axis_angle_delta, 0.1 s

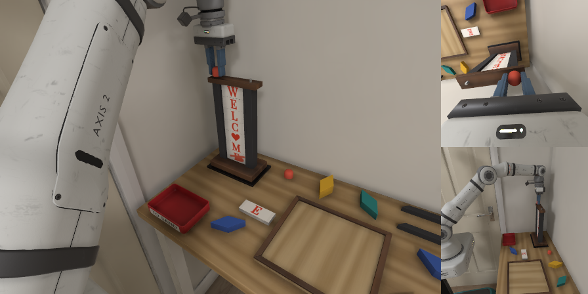R 702 228 329, 0 0 -100, 17 98 0, 27. Base. Camera 113 -180 526, 68 49 -54, 54 -84 -8

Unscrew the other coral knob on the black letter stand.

position: 0.1 0.0 0.0; rotation: 0.00 0.00 1.00 15.0; gripper: 0.0
base: 0.0 0.0 0.0
